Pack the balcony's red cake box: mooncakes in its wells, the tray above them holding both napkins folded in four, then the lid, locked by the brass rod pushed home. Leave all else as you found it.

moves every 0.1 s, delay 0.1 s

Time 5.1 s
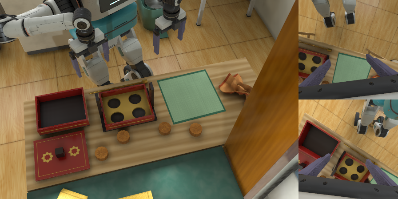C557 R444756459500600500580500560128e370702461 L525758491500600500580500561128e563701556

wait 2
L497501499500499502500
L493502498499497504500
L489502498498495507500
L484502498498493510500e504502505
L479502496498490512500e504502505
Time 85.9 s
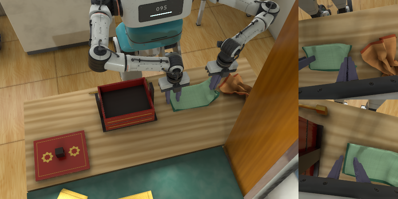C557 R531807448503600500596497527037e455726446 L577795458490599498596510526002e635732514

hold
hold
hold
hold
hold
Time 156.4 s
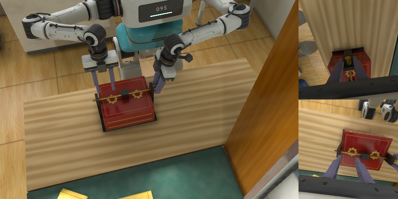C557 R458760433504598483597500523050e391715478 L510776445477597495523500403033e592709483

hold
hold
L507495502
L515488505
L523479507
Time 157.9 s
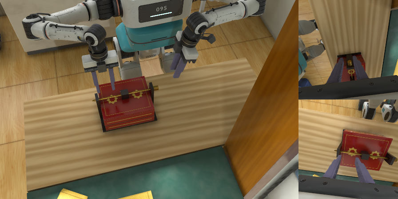C557 R458760433504598483597500523050e391715478 L529755449477597494523500403033e607701493

hold
hold
hold
hold
hold
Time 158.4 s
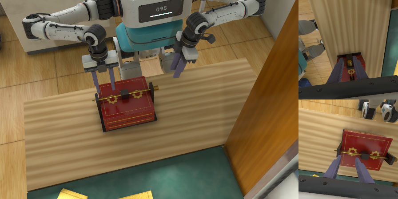C557 R458760433504598483597500523050e391715478 L529755449477597494523500403033e607701493

done
